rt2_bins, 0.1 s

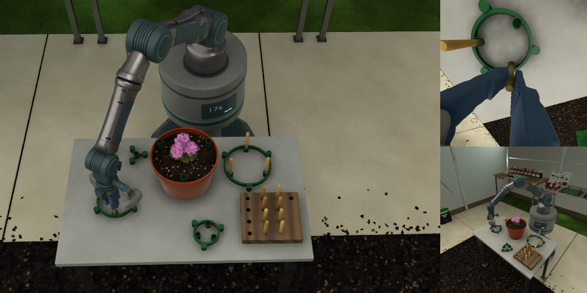R 433 -507 82, 0 0 -100, 87 50 0, 10. Base. Camera 1368 -579 1657, -52 25 -82, 41 91 2

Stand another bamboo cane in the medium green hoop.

0 128 128 129 128 128 128 254 128 128 128
